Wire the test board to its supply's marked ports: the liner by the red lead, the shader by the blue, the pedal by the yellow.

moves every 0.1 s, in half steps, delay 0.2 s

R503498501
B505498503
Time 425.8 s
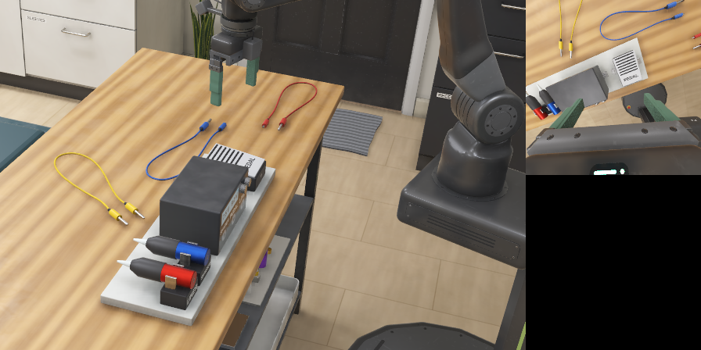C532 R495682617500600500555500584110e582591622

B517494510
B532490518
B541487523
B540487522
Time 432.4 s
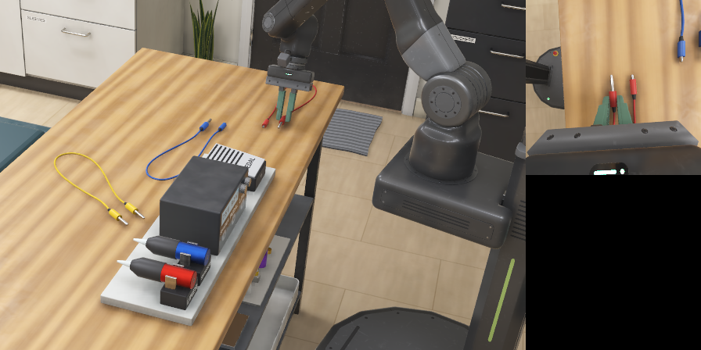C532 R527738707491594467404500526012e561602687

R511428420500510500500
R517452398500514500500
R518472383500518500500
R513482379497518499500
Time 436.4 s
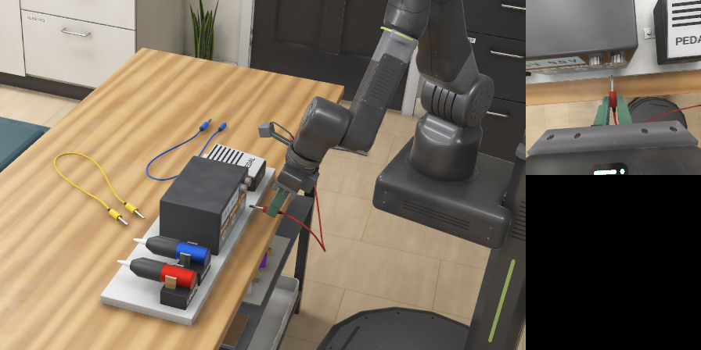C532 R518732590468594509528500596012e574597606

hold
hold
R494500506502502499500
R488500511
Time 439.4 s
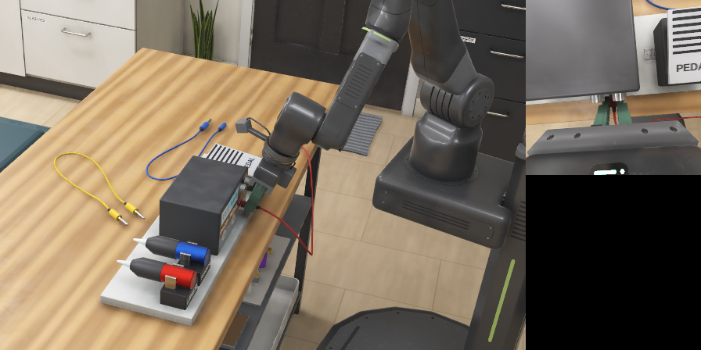C532 R507733594468594510529500596012e568599608

hold
R503498501500500500516
hold
hold
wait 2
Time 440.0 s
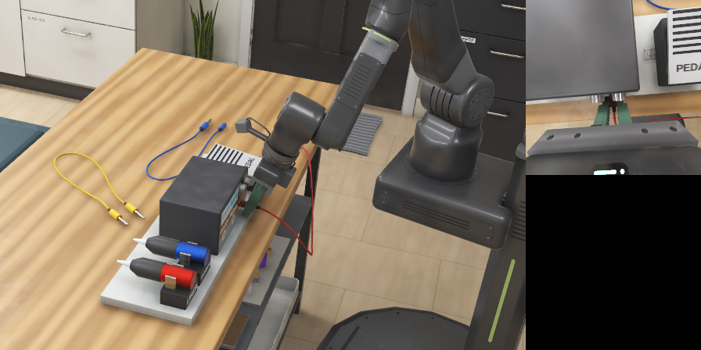C532 R507732594468594510529500596028e568599608

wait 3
R499500503
R500500504
hold
hold
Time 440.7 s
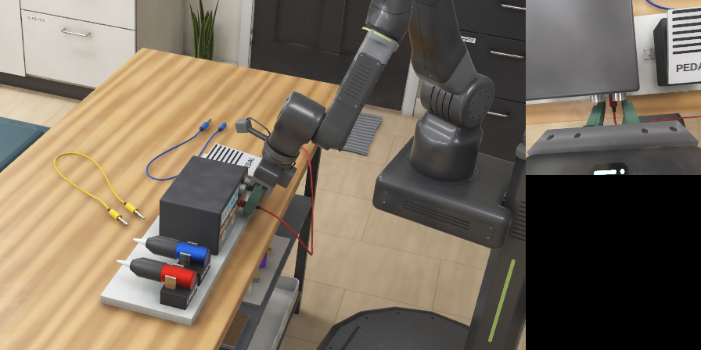C532 R507733594468594510529499596028e568599608

R504496500
R519478496
R536456498498502501504
R551444524499510503500
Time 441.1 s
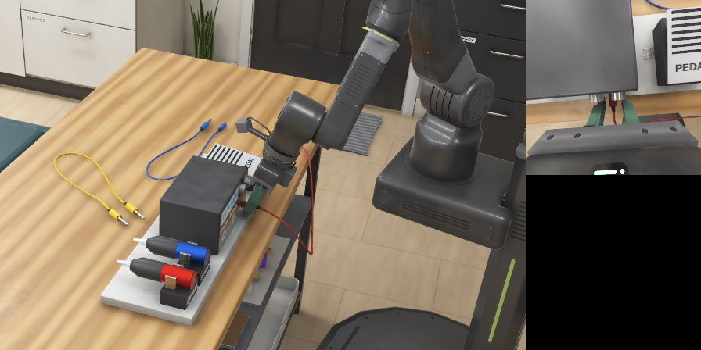C532 R508731594468594510529500596028e570598609

R558444557501520502500
R555462591500530500500
R547482614500536500500
R541494627500538500500
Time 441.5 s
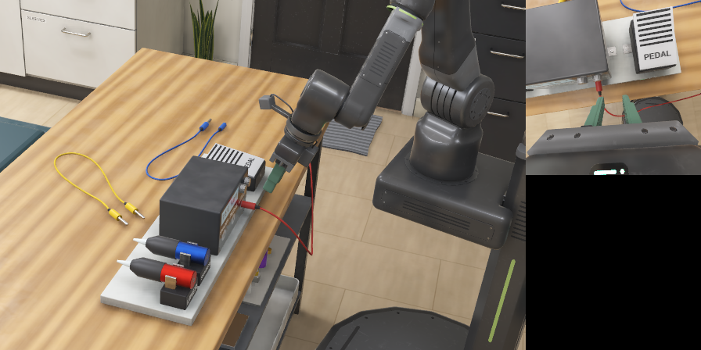C532 R521720607469594515544501590032e582589619

R537496629502538499500
R535498630502538499500
R533500629500538500500
R528504629500538500500
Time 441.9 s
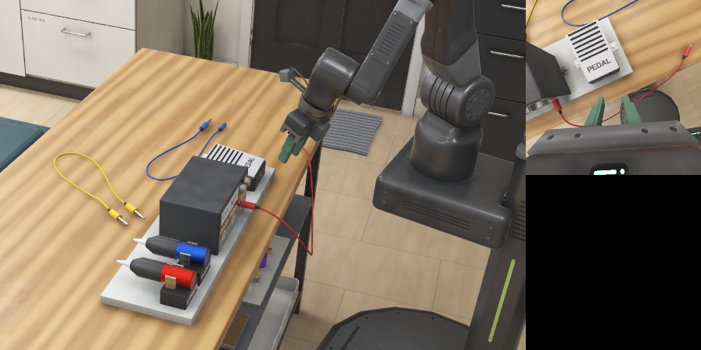C532 R527719631474594522564500576032e586585630

R524506629502538499500
R521510629502538499500
R518514628503538501500
R515524623503534501500
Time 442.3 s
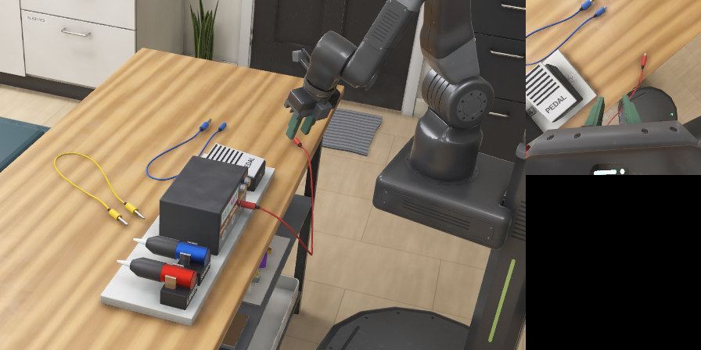C532 R533721661482594528585500553032e585584640

R513534610501528502500
R510538582500518500500
R507538549502508499500
R505524520
